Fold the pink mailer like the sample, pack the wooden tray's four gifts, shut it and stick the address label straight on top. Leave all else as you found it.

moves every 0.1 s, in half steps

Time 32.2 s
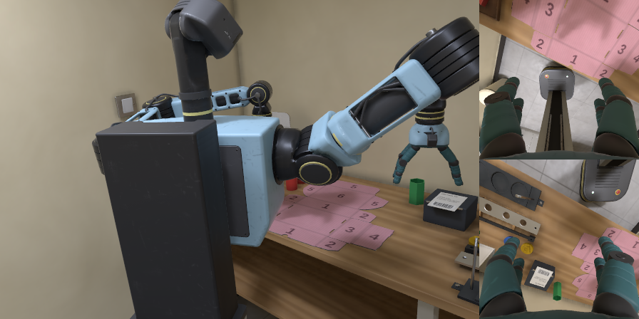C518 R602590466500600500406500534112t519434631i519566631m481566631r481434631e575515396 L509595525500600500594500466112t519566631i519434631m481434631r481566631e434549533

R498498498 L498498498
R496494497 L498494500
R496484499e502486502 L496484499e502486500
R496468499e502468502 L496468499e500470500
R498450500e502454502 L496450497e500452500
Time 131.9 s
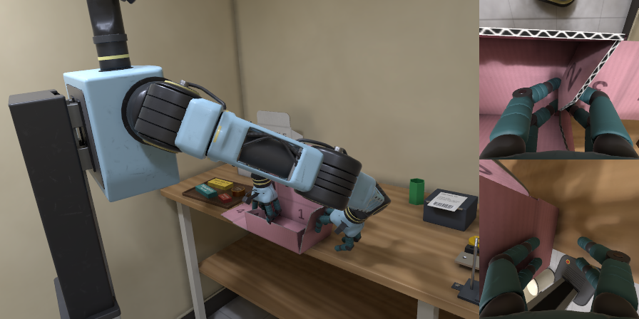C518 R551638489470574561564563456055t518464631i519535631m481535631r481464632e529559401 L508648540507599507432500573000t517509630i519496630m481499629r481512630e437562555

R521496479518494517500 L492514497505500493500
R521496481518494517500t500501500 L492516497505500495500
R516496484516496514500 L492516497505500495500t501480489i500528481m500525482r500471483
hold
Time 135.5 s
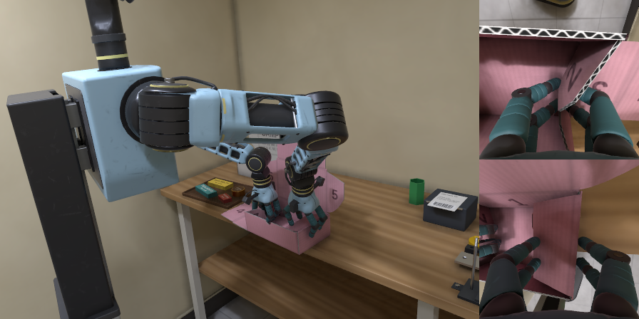C518 R534637504508595530568516429054t519465631i519535631m481535631r481462631e531540426 L508648539507600507432500573000t517509629i519496629m481498629r481512630e437563554

Rr500501501
R500504502495502495500r500502500
hold
hold
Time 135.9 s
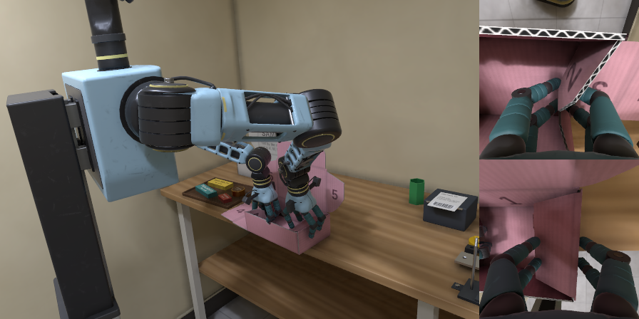C518 R534637504513596524567509427054t519465631i519535631m481535631r481463631e529540429 L508648539507600507432500573000t517509629i519496629m481498629r481512630e437563554

Rr500502500
R500510498495502495500t500505500i500495500m500495500r500500501
R499524494484506486500r500500501
R499534492480506483500t500505500i500495500m500495500r500499500
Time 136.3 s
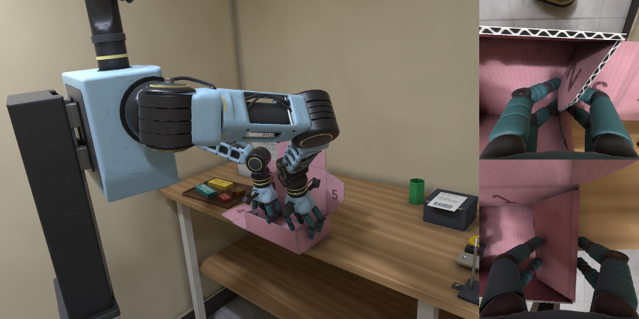C518 R534639504517597519566503425047t519469632i519532631m481532631r481463631e529541431 L508648539507600507432500573000t517509629i519496629m481498629r481512630e437563554

R499538494487504488500t500506500i500495500m500495500r500500499
R503536494497502495500t500506500i500495500m500495500
R505530495t500503500i500495500m500494500 L492528499502500498500
R507522495t500499500i500495500m500494500
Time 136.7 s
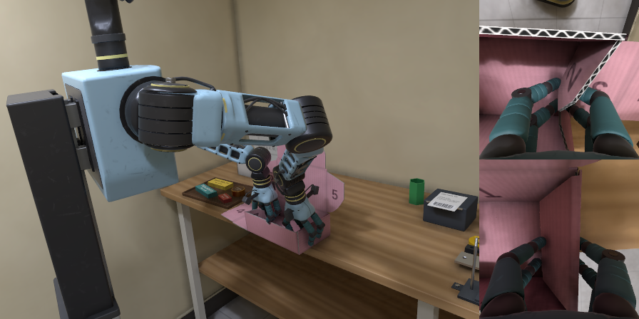C518 R534645503520597516565499424038t519474631i519527631m481527631r481463631e526544434 L508648540507600507432500573000t517509629i519496629m481498629r481512630e437563554

R507512493i500495500m500494500r500500501
R507504493i500495500m500499500
R507500493i500495500
R507498493i500495500
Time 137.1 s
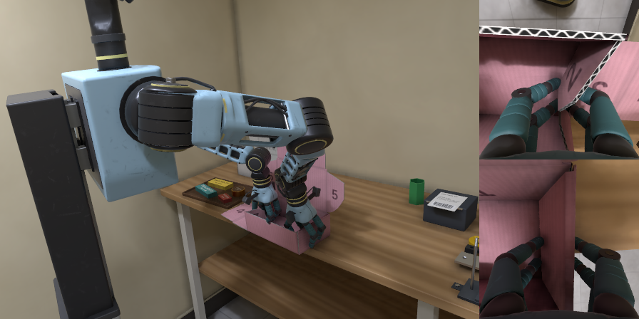C518 R535645501520597516565499424035t519471632i519522631m481524632r481463631e526545433 L508648540507600507432500573000t517509629i519496629m481498629r481512630e437563554

R507496493i500495500
R507496493i500495500
R509496491i500495500
R507496493i500495500
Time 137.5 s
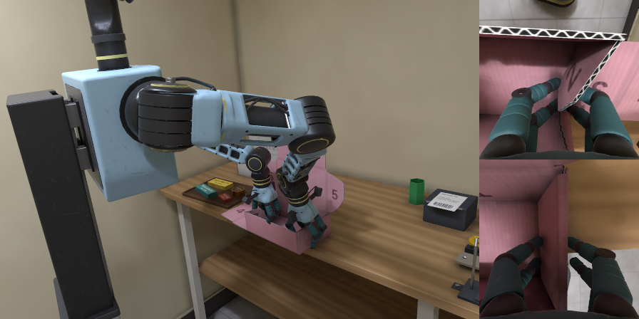C518 R537645500520597516565499424031t519469632i519516631m481525632r481463632e527544432 L508648540507600507432500573000t517509629i519496629m481498629r481512630e437563554

R505496495t500502499i500495500
Ri500495500
R502496498i500495500
Rt500501500i500497500
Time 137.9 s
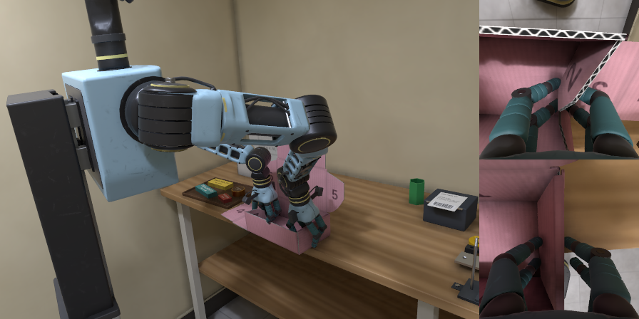C518 R537644500520597516565499424028t519469631i519512632m481525632r481463632e528543431 L508648540507600507432500573000t517509629i519496629m481498629r481512630e437563554

Rt500510498i500487494m500485496r500515498
Rt500520495i500475486m500472489r500529493
Rt500526490i500467477m500464481r500539486
Rt500520492i500468477m500475485r500530488
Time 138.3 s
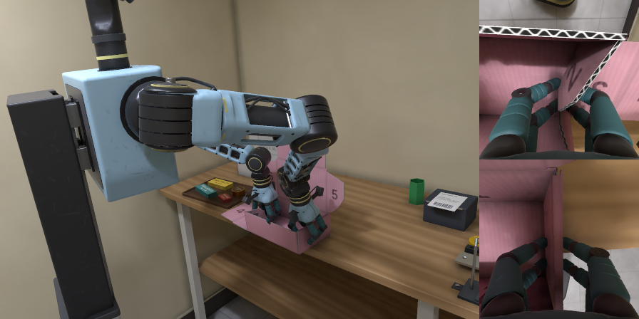C518 R537644499521597516565499424011t519480628i519507629m481507626r481478629e528543431 L508648539507600507432500573000t517509629i519496629m481498629r481512630e437563555

R498498502500498500500i500468477m500481489r500526490
Rt499510497i500473481m500486493r500514495
Ri500474481m500487493
hold
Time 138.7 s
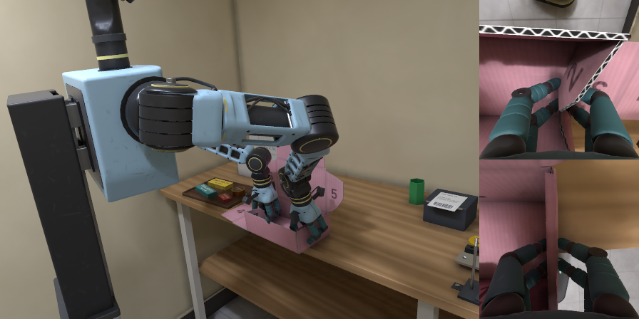C518 R538644499520597516565499424004t518484627i519503628m481504625r481483628e528543431 L508648539506600507432499573000t517509629i519496629m481498629r481512630e437563555

Rt500510496
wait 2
R493500507t500507497i500479486m500490494r500510496
R493504507t500506498i500481488m500492496r500507497
R493506509t500504499i500483490m500494497r500505498
R493508509t500503499i500484490m500495497r500504499
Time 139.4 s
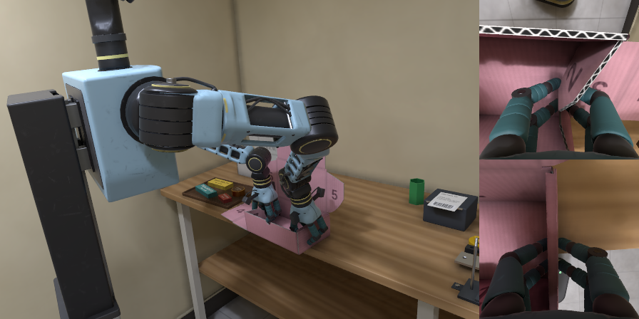C518 R538645499520597516565499424005t519483628i519504628m481504625r481483628e528544431 L508648539506600507432499573000t517509629i519496629m481498629r481512630e437563555

R493508509i500483490m500496498r500503500
R493512507t500502500r500502500
R493514507m500497499
R493516507i500485491r500502499
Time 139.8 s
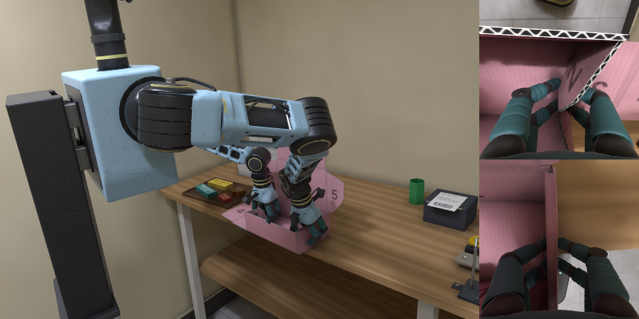C518 R538645499521596516565499424005t519483628i519503627m481504625r481482629e528544431 L508648539507600507432499573000t517509629i519496629m481498629r481512630e437563554

R493518509i500486492e494522501
R493520509i500488493m500498499r500502499e492526499
Rt500503499m500497499r500505498e492524499
hold
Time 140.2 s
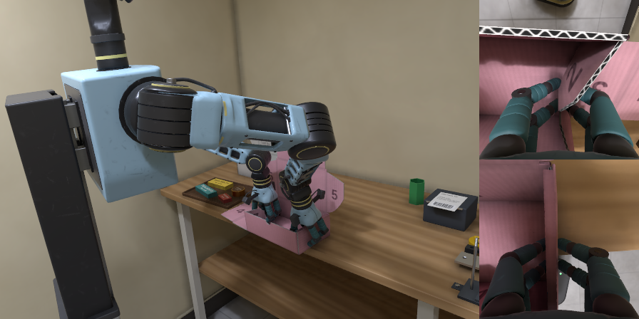C518 R538646499521596517565499424005t519483628i519503626m481504625r481483628e527546430 L508648539506600507432499573000t517509629i519496629m481498629r481512630e437563554

R491514507
hold
Rm500497499r500504499
hold
L492528497
R492512503 L493528493 B501501501
